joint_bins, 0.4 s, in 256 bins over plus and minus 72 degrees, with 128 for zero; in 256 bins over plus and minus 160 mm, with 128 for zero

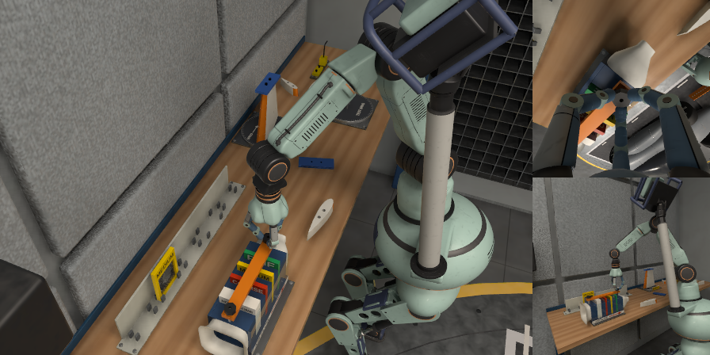R joints -50 14 108 -9 53 -135, 276 337 174, 0 0 -100, -98 -19 0, 20, tips 0 -18 144, 16 9 144, -16 8 144. Torso joints 227. Base. Camera -34 1083 1148, 28 -67 -69, -92 -39 0

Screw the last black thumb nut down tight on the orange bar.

128 128 128 128 128 211 31 128 132 125 123 125 122 133 126 123 128 128 128 128
